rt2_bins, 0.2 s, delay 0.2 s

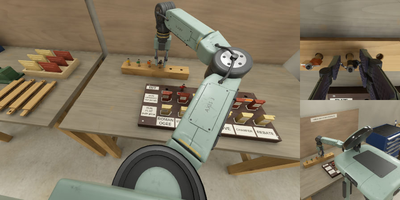R 827 36 85, 0 0 -100, 0 -100 0, 36. Base. Head 9 52. Camera 231 11 471, 61 9 -78, 15 -99 0

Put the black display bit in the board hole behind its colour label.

0 105 120 143 126 128 128 255 128 128 128 128 128
